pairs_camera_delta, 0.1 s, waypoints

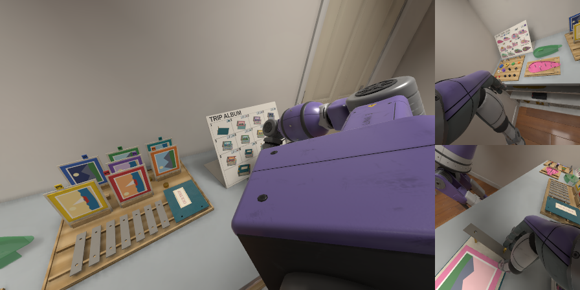R 204 163 575, 32 88 35, -77 46 -44, 28, tips 15 25 125, 21 68 126, 4 69 125, -13 71 122. L -330 267 -257, 0 87 50, 91 21 -36, 96, tips 15 12 123, 21 -106 124, 4 -106 125, -13 -107 122. Base. Head -65 30. Camera 464, 0 -87 -50

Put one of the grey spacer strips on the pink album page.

R: position x=+0 y=-1 z=+0 rotation rx=+0.0 ry=+0.1 rz=-0.3 grip=-14 thumb thumb_x=+0 thumb_y=+7 thumb_z=+0 index index_x=+0 index_y=-7 index_z=+0 middle middle_x=+0 middle_y=-7 middle_z=+0 ring ring_x=+0 ring_y=-8 ring_z=+0 | L: position x=+1 y=+0 z=+0 rotation rx=+0.0 ry=+0.1 rz=-0.1 | base forward=+0 left=+1 turn_left=+0.0 | head pan=+0.3 tilt=+0.0
